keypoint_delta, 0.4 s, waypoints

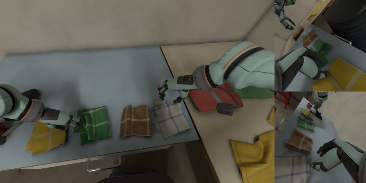R 117 321 198, -1 100 1, -91 -2 40, 29, tips 12 19 104, 18 61 105, 3 60 106. L -238 415 129, -7 100 -1, -99 -7 -14, 30, tips 12 -18 105, 18 -61 106, 3 -61 106. Base. Head -5 38. Camera 566, 2 82 58, 100 -3 0

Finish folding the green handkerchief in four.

R496501499495499501504499499t500501500i500500500m500500500 L480435510518505495525497509t500500500i500500500m500500500 B500500500
